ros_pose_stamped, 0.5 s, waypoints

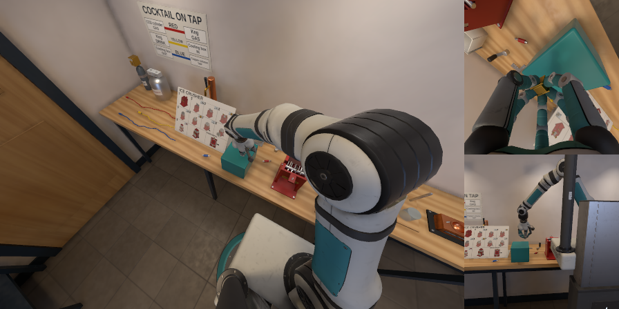R 446 390 205, 39 -4 -92, 12 99 0, 15, tips 0 -19 146, 16 -4 145, 7 12 144, -7 12 144, -14 -4 144. Base. Camera 3 220 840, 48 28 -83, 50 -87 0
pose: {position: {x: 0.4457, y: 0.3902, z: 0.2052}, orientation: {x: 0.057, y: 0.978, z: -0.011, w: 0.200}}
gripper: {position: 0.0150}
thumb: {thumb_x: 0.0000, thumb_y: -0.0187, thumb_z: 0.1458}
index: {index_x: 0.0158, index_y: -0.0043, index_z: 0.1451}
middle: {middle_x: 0.0070, middle_y: 0.0117, middle_z: 0.1441}
ring: {ring_x: -0.0071, ring_y: 0.0122, ring_z: 0.1441}
little: {little_x: -0.0142, little_y: -0.0039, little_z: 0.1440}
base: {forward: 0.0000, left: 0.0000, turn_left: 0.000}

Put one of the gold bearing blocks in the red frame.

pose: {position: {x: 0.4455, y: 0.3927, z: 0.2044}, orientation: {x: 0.057, y: 0.978, z: -0.012, w: 0.200}}
gripper: {position: 0.0002}
thumb: {thumb_x: 0.0020, thumb_y: 0.0053, thumb_z: 0.1298}
index: {index_x: -0.0132, index_y: 0.0027, index_z: 0.1241}
middle: {middle_x: 0.0070, middle_y: -0.0103, middle_z: 0.1321}
ring: {ring_x: -0.0066, ring_y: -0.0038, ring_z: 0.1361}
little: {little_x: 0.0048, little_y: -0.0037, little_z: 0.1329}
base: {forward: 0.0000, left: -0.0090, turn_left: 0.000}
